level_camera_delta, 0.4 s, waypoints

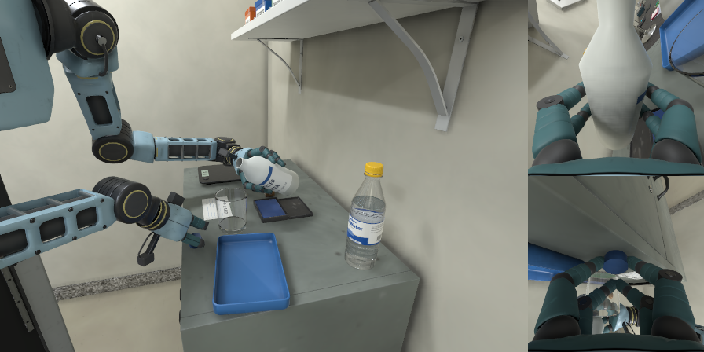R -155 357 537, 33 71 63, -88 0 47, 25, tips 19 -21 130, 19 20 130, -19 5 130, -19 -5 130. L 15 268 663, 63 9 -77, -43 86 -26, 57, tips 19 36 130, 19 -37 131, -19 -39 131, -19 38 131. Camera 387, 0 38 93, 100 0 0

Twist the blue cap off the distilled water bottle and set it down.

R500501499500500500487t500501500i500498499m500498499r500502499 L500499500500500500485t500468490i500547481m500549481r500452481
